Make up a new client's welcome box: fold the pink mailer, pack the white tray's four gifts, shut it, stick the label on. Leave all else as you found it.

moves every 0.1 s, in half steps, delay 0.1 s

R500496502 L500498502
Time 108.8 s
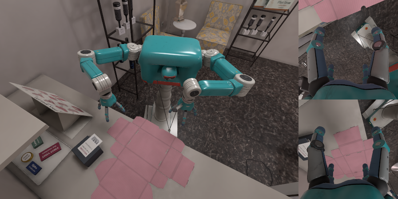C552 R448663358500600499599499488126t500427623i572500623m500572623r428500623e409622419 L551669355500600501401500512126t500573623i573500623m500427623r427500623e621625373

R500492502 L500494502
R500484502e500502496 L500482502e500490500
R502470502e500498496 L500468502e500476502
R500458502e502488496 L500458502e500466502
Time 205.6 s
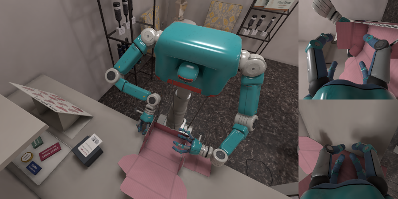C552 R492696340470577444588545515018t500482624i519500624m500514623r480500624e447646408 L541681321413509548541566563094t500554624i555500623m500446623r445500623e641670345

R499504498503500496500t500506498i494500497m500493497r507500497 Lt500505498
R500504500t500501500i499500500m500499500r501500500 L501510502t500505498
R498502501501498497500t500504498i493500497m500494497r507500497 L501510502
R498502501t500499501i502500501m500504501r498500501
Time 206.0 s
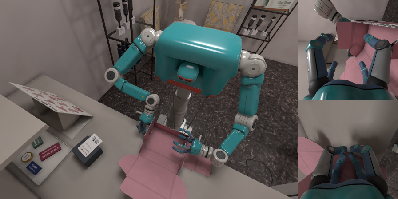C552 R492697340472578445589543516010t500487622i514500622m500510622r486500622e447646409 L541681321413509548541567563096t500555623i555500623m500446623r445500623e641670345

R500502500t500501500i500500501m500501500r501500500
R500502500500500500500t500503498i496500498m500496498r505500498
R500502500499498498500t500499500i501500501m500503501r499500501
R498502501
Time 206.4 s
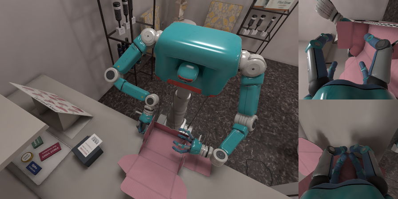C552 R492698340473579445589542517009t500488622i513500622m500510621r488500622e446646409 L541681322413508548541567563096t500555623i555500623m500446623r445500623e641670345

R500502500t500497502i503500502 Lt500503499
R500502500499498498500 L502510499
L504496500
R500502500 L508474503
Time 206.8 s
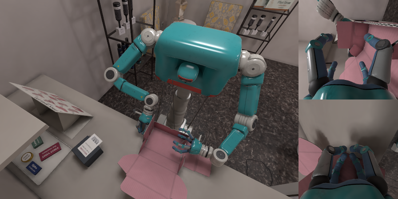C552 R492698340475579444589541518014t500486623i514500623m500514623r486500623e445646410 L541681322413508548541567563096t500555623i555500623m500446623r445500623e641670345

R500500500499500498500 L516456497t500502500
R501500502 L527452487
L523466489t500498501
R501500502500498500500 Lt500497501
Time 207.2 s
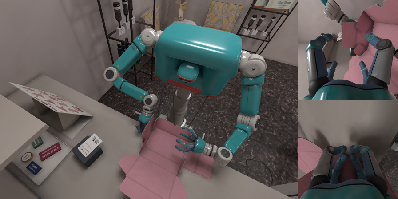C552 R492699340476579443590540518014t500486623i514500623m500514623r486500623e445646411 L545674321412508547539568562099t500558622i555500623m500446623r445500623e644669345

hold
R498498501500500500500 Lt500498500
hold
hold
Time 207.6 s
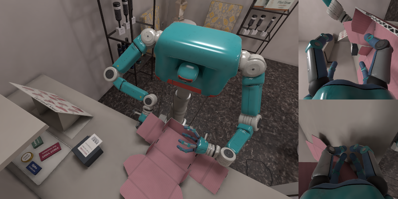C552 R492699340477579443590540519014t500486623i514500623m500514623r486500623e445646411 L546672320412507547539568562096t500555623i555500623m500446623r445500623e645669344

R501498502
R502498504 L502498504
R504498503
hold
hold
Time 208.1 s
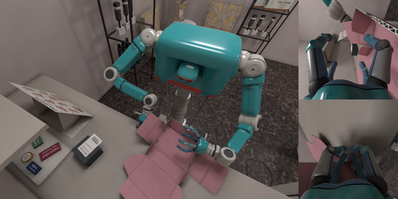C552 R492699340477579443590540518014t500486623i514500623m500514623r486500623e445646411 L546672320412507547539568562095t500554623i555500623m500446623r445500623e646669345

L501496502
R497496504t500496500i505500500m500505500r495500500 L501494502
R479496512500504496500t500487500i513500500m500513500r487500500 L501474502
R460494524499508489500t500484500i517500500m500517500r483500500 L501450502497500499500
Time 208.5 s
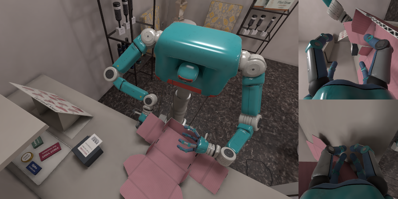C552 R491699340477579443590540518019t500484623i516500623m500516623r484500623e445646411 L546672320412507547539568562095t500554623i555500623m500446623r445500623e646669345

R441492534498510483500 L492434502489506492500
R431492541497512481500 L484432499479512484500
R427484542498514477500i503500500 L473452495467518474500
R433472542498518472500t500499500 L467474492459522467500
